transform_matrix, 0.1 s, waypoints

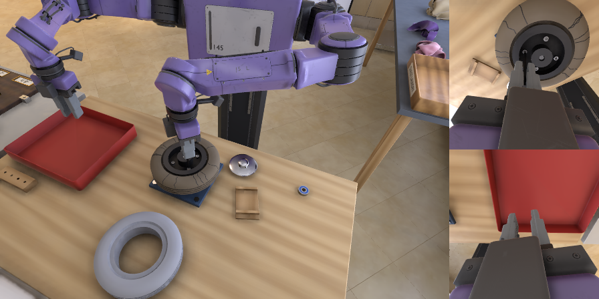R 431 -420 172, 0 0 -100, 0 -100 0, 25. L 485 -56 152, 0 0 -100, -83 -56 0, 8. Base. Camera 898 123 637, -67 -13 -73, -22 98 2
right matrix: 1.000 0.004 -0.001 0.431 0.004 -1.000 -0.001 -0.420 -0.001 0.001 -1.000 0.172; gripper: 0.025
left matrix: 0.558 -0.830 -0.004 0.485 -0.830 -0.558 0.000 -0.056 -0.002 0.003 -1.000 0.152; gripper: 0.008
base: 0.000 0.000 0.000

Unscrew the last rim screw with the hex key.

right matrix: 1.000 0.007 -0.006 0.431 0.007 -1.000 0.004 -0.420 -0.006 -0.004 -1.000 0.172
left matrix: -0.124 -0.992 -0.003 0.488 -0.992 0.124 0.003 -0.056 -0.002 0.003 -1.000 0.151; gripper: 0.000
